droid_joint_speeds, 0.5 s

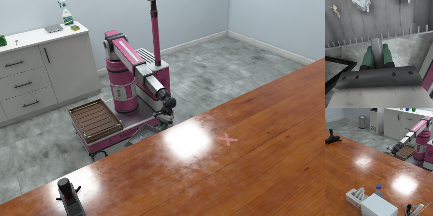R joints -91 76 110 137 -31 -69 -100, 18 795 571, 47 16 -87, 33 -94 1, 22. Camera 693 2001 1703, -41 -71 -57, -84 53 -6

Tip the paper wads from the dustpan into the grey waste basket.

[-0.12, -0.27, 0.020, 0.019, -0.05, 0.35, -0.06, 1.00]
